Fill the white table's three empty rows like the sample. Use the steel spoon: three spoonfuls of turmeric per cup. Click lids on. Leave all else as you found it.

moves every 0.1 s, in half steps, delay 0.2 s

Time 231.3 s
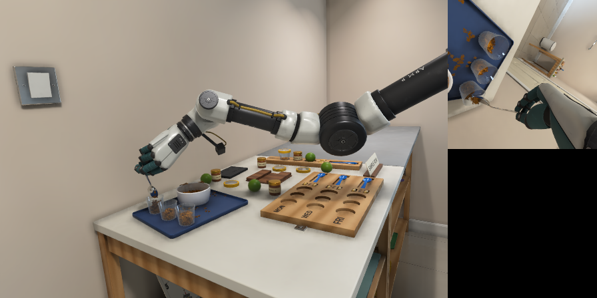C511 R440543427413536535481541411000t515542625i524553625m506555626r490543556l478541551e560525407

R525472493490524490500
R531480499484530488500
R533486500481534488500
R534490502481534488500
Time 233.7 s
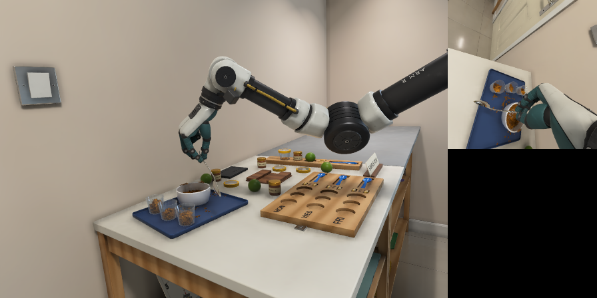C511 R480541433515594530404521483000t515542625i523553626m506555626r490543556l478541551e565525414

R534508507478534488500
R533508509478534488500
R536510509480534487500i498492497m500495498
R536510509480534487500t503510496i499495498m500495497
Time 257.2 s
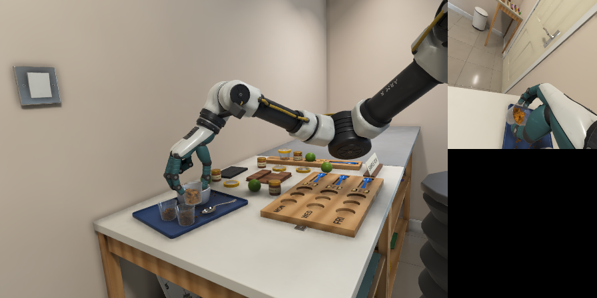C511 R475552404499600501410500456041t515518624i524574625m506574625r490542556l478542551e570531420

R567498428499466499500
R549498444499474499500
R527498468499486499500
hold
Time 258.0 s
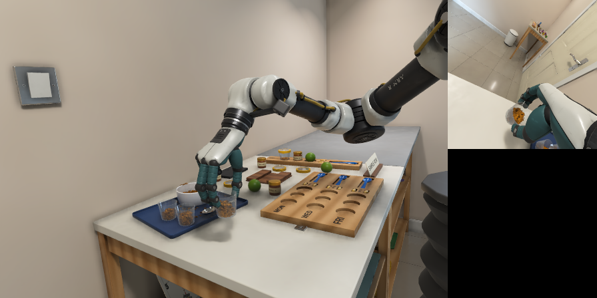C511 R492552386500600500426500432041t515518624i524574625m506574625r490542556l478542551e581524428

R497498497
hold
hold
R500496497
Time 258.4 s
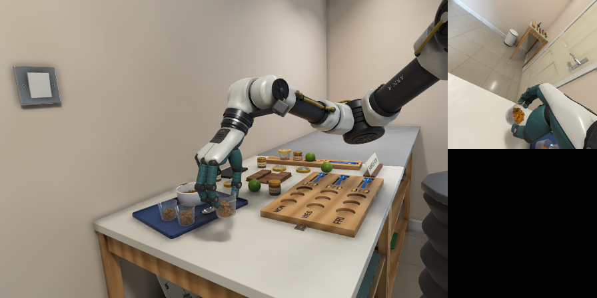C511 R492552386500600500426500432041t515518624i524574625m506574625r490542556l478542551e581525428

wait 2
B500500498
B500499489
B499497475
B498496459
B497495446
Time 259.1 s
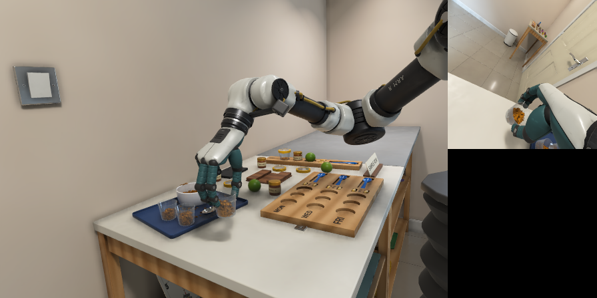C511 R492552387500600500426500433041t515518624i524574625m506574625r490542556l478542551e582525428

B497494437
B497492428
B497492425
B496492425
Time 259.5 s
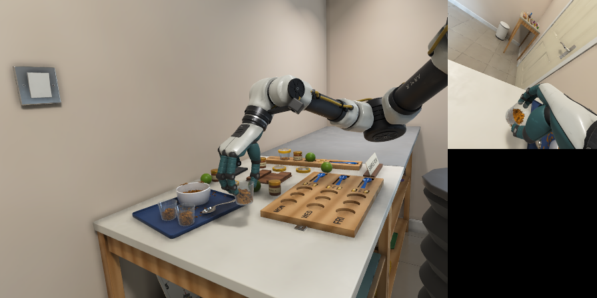C511 R505552404500600500417500444041t515518624i524574625m506574625r490542556l478542551e600525432

B496493427
B497493433
B497494442
B498495453
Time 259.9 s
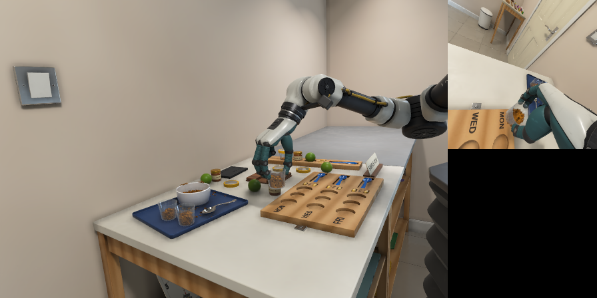C511 R528552426500600500407500464041t515518624i524574625m506574625r490542556l478542551e627525432

B499497468
B499499483
hold
hold
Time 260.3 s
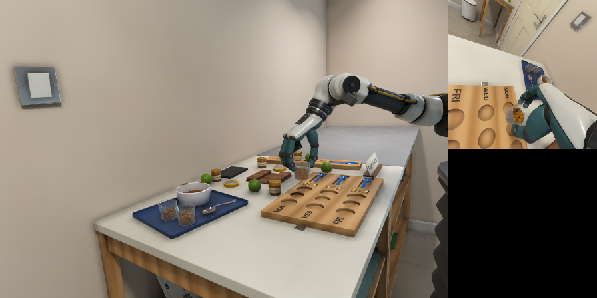C511 R546552437500600500403500477041t515518624i524574625m506574625r490542556l478542551e644525429

Ri500496499m500493497r500501500
hold
hold
hold
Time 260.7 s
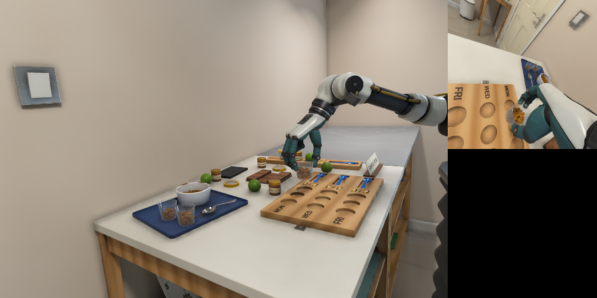C511 R547552437500600500402500478041t515518624i524574625m506574625r490542556l478542551e645525429

hold
R503500473500492500500
R508506447500484500500
R513526430500478500500
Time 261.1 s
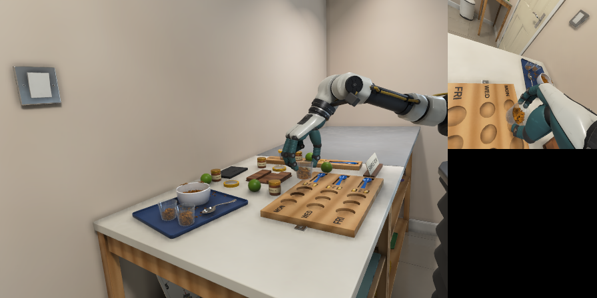C511 R547552437500600500402500478041t515518624i524574625m506574624r490543556l478542551e645525429

R512544432500476500500
R508552450500482500500
R503548476
R501530490499498499500
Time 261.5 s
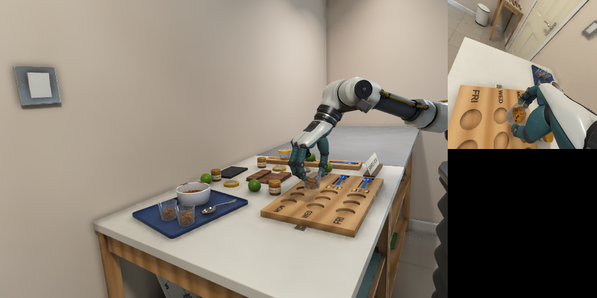C511 R549558425500600500406500465041t515518624i524574625m506574624r490543556l478542551e647531424

R498510496
hold
hold
hold
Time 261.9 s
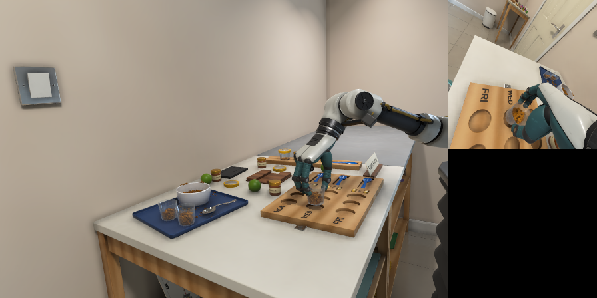C511 R550565422500600500408500461041t515518624i524574625m506574624r490543556l478542551e646538418

hold
R500512500
R501526501501500501500
R503522500
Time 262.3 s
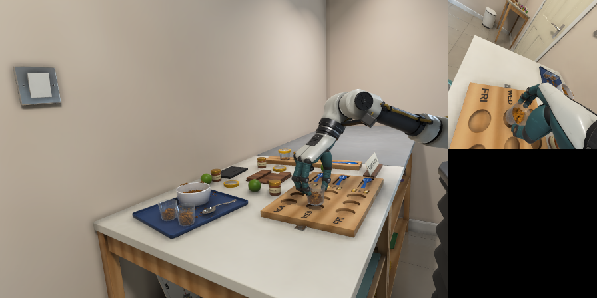C511 R550565422500600500408500461041t515518624i524574625m506574624r490543556l478542551e646538418

R501508499
hold
hold
hold
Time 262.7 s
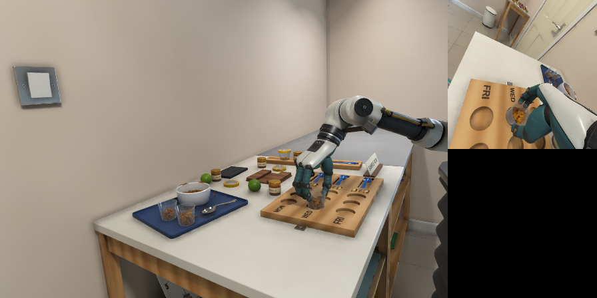C511 R550569423499600500408500461041t515518624i524574625m506574624r490543556l478542551e647539416

Rt501510499i499497500m500495499
Rt500504500i500499500m500498500
Rt500499500i500501500m500501500
Rt500497500i500503500m500503500
Rt500496500i500505500m500504500
Rt500493500i500507500m500508500r500500503l500499503
Rt500495500m500506500r500499504
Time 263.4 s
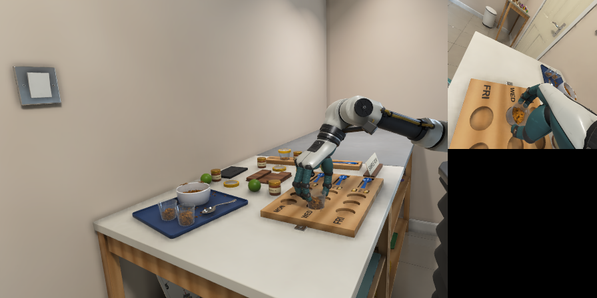C511 R550569423500600500408500461046t516516625i524577625m507577625r490543556l478542551e646540416

Rr500498507l501498506
R499496499l500499504
R494480497r500500504l500500503
R489458498t500497500i500503500m500503501r500500502l500500502
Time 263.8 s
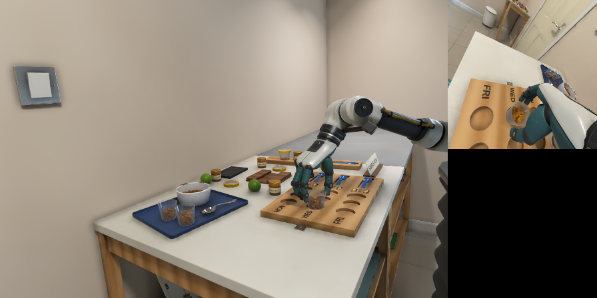C511 R550569423500600500408500461058t515510625i524583625m507583625r490541560l478540554e646540416

R466454496r500500502
R439468495
R418480492r500500502l500500501
R402484491
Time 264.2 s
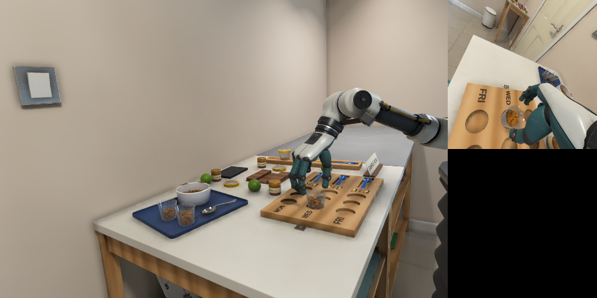C511 R547563423499600501408500462062t515508625i524585625m507585626r490541564l478540558e642540417

R395488490
R389492490l501499501
R392496490
R392496490
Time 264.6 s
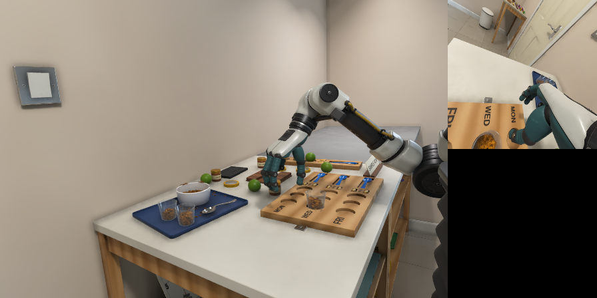C511 R529560422499600500408499461064t515507625i524586625m507586626r490541566l478540559e609553402

R392496490
R391496491
R392498493
R392500493
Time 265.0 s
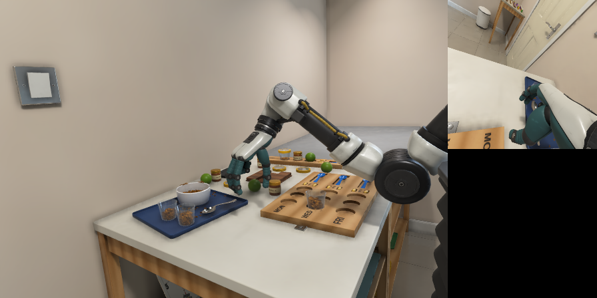C511 R506560420500600499408500461064t515507625i524586625m507586626r490541566l479539560e582549391

R392502493
R395506493
R399510494501502501500
R418518495
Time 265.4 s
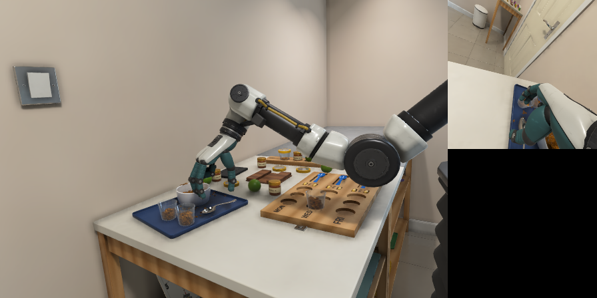C511 R484560418501600500408500461064t515507625i524586625m507586626r490541566l479539560e565537387

R445522498
R475516501
hold
hold
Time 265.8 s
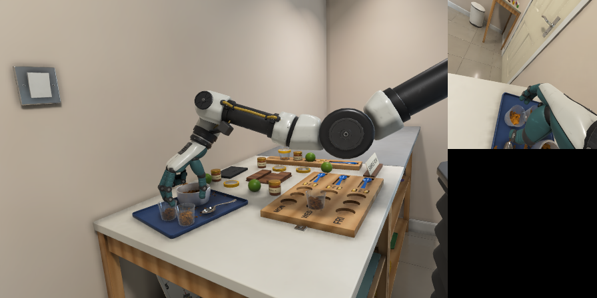C511 R467563417501600500408501461064t515507625i524586625m507586626r490541566l479539560e554523387

hold
hold
hold
hold
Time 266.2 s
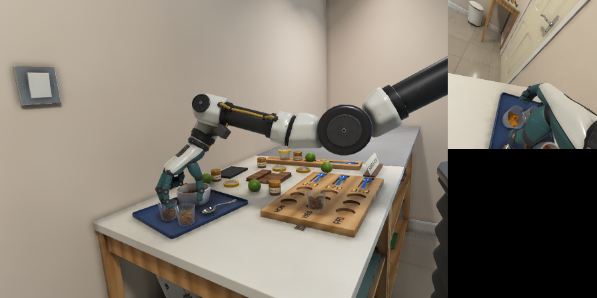C511 R466564418500600500408500462064t515507625i524586625m507586626r490541566l479539560e554522388

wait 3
R503508500
R504520501
R504528501
R503524500
R501514499
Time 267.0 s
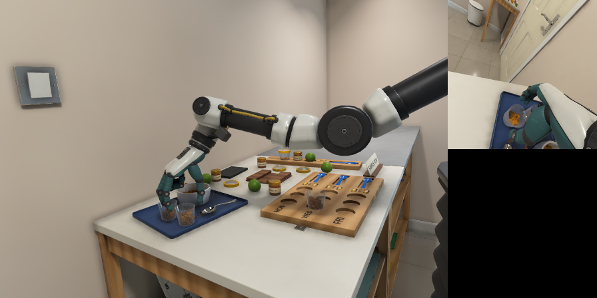C511 R466567418500600500408500462064t515507625i524586625m507586626r490541566l479539560e554523388

hold
hold
Rt500505500i500493500m500494500
R501496496t500512500i500487500m500488500
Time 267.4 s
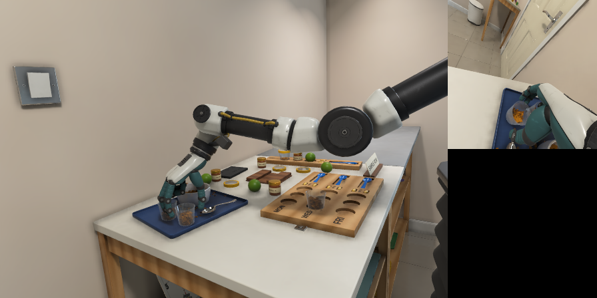C511 R466571419500600500408500462064t515507625i524586625m507586626r490541566l479539560e554523388

Ri500488500m500488500
Rt500510500i500495500m500494500
Rt500499500i499500500
Rt500504499i499498500m500498499r500500499l500500499
